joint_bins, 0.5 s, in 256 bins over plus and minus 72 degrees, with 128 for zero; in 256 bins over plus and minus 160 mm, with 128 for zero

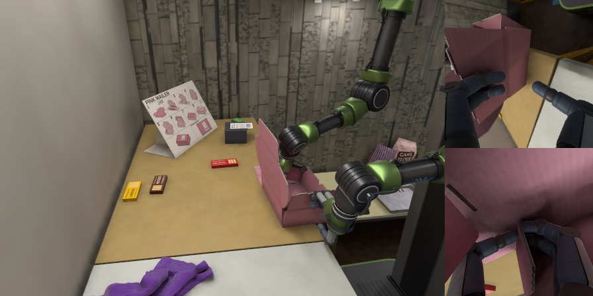R joints -18 4 76 -31 -92 -43, 503 -158 2, 27 6 -96, 36 92 16, 0, tips 0 -7 126, 12 8 128, -12 6 128. L joints 5 -3 92 12 -85 -95, 464 114 82, 5 -78 -62, 5 62 -78, 39, tips 0 29 129, 12 -28 131, -12 -28 131. Torso joints 755. Base. Camera 809 766 643, -11 -90 -43, -99 14 -4

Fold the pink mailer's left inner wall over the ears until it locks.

128 128 128 128 128 128 0 128 128 128 128 128 128 128 128 128 121 128 129 127 128 135 81 128 128 128 128 128 128 128 128 128 128 128 128 128
